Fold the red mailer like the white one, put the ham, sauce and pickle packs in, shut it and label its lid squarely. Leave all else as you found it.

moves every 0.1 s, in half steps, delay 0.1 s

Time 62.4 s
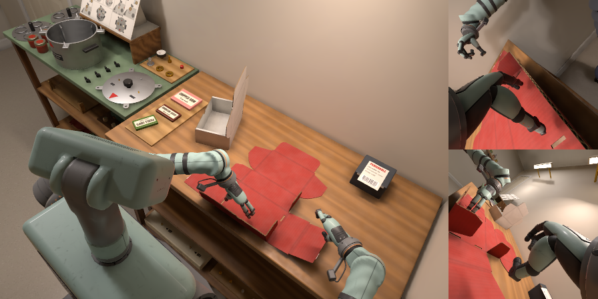C548 R581717374489579561464440571026t513513590i513566591m505537563e555711275 L521739402508599511421500562081t513511603i518411604m504410605e429704414

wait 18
Rt500499501i500502501
Rt501492508i500511504m500503510
Rt501479510i501528504m498523529
Rt500468505i503535500m498555532
Rt499465492i505531494m499567517
Rt498475489m500550501
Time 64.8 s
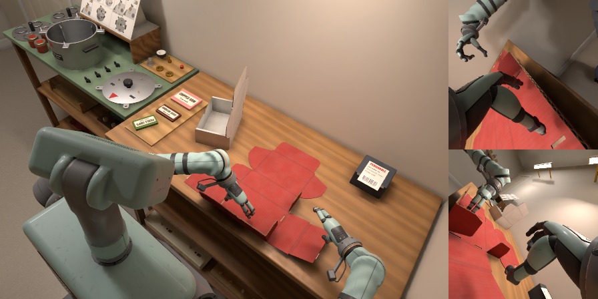C548 R581717374489579561464440571068t514494601i514592596m503557592e555711275 L521739402508599511421500562081t513511603i518411604m504410605e429704414

Rt499486490i502508496
Rm500510495
hold
hold
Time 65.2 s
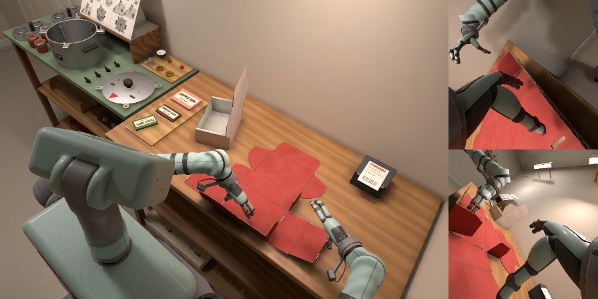C548 R581717374489579561464440571080t512469589i518610590m503608592e555711275 L521739402508599511421500562081t513511603i518411604m504410605e429704414

hold
hold
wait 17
R483498505494496497500t500505504i500495504m500496504 L498466502t500490501i500508501m499505500
R467498512489492492500t500510508i500489508m500490508 L491434502500498500500t500485501i500513501m499511500
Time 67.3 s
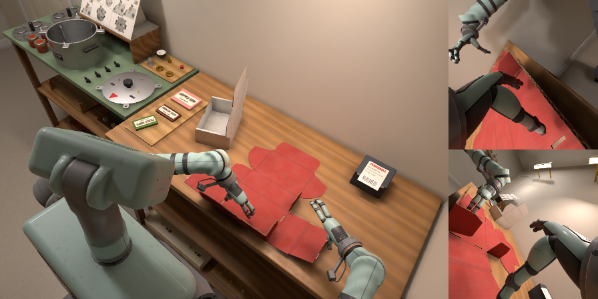C548 R580717374488579560463440572080t512469589i518610590m503610591e555711275 L521738402508599511421499562081t513510603i518411604m504410605e429704414

R453496519486488489500t500511509i500488509m500488509 L475428505498488500500t500486501i500514501m500512500
R442496523482484486500t500508506i500488508m500488508 L458434506496478499500t500494500i500505500m500511500
R433496528479482484500t500505503i500489507m500488507 L442460507494470499500t500497500i500504500m500505500e441498509
R429496529477482483500t500504502i500488506m500488505 L429490507493462497500t500497500i500501500m500500501
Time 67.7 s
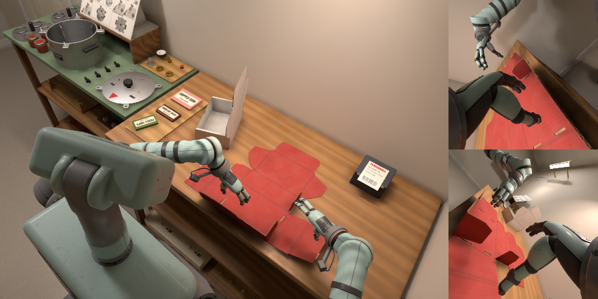C548 R568717379492588547449456574080t513480598i518595601m503595602e559707278 L513724403507599510413501549059t513496604i518425605m503424605e420698420

R427496529477480483500t500505503m500490503e519480547 L424502505492458498500t500492500i500505500m500501500
R427498531477480483500t500506504i500495502m500496501 L424502505492458498500t499500500i500501500m500502500
R429498531477480483500t500507504i500498501m500497501 L425504506492460498500
R431498529477480483500t500507503i500498500m500498500 L426504504492460498500
